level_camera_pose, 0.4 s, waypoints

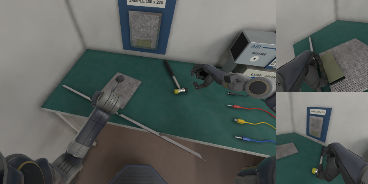R 248 421 388, -54 81 21, -6 -29 95, 17, tips 17 25 106, 17 69 108, 6 43 74, -10 40 67, -22 39 60. L -158 546 351, 16 95 29, 89 -1 -46, 15, tips 17 -26 107, 18 -66 108, 6 -45 62, -10 -43 56, -22 -42 51. Base. Head 1 53. Camera 561, 0 80 60, 100 0 0
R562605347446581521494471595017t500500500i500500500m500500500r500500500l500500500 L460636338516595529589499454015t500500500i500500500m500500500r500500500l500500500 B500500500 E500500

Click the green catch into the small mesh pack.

Rr500501500 L460639339506594534588511454000t500497498i501506498r500501500 E501500
